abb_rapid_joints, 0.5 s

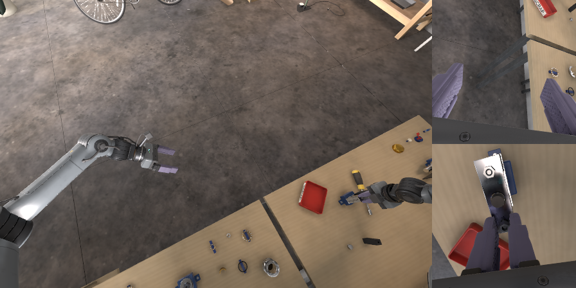R joints -5 53 16 56 -74 -35 -66, 288 -673 151, 0 0 -100, -94 -34 0, 16. L joints 42 50 -63 83 -57 24 -133, 462 170 260, -4 -80 -59, -89 -24 38, 94. Torso joints 713. Base. Camera 219 -3 972, 40 -2 -92, -4 -100 0
T_ROB_R: MoveAbsJ [-5.1,52.6,16.3,56.1,-73.9,-35.1,-66.3], vmax, fine, tool0;
T_ROB_R: g_MoveTo 16.1;
T_ROB_L: MoveAbsJ [42.2,49.7,-62.8,82.9,-56.5,24.2,-133.0], vmax, fine, tool0;
T_ROB_L: g_MoveTo 94.0;
Set_torso [712.6];
Set_base [0.0,0.0,0.0];

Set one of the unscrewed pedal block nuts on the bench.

T_ROB_R: MoveAbsJ [-2.7,44.8,30.4,55.1,-76.5,-49.4,-11.9], vmax, fine, tool0;
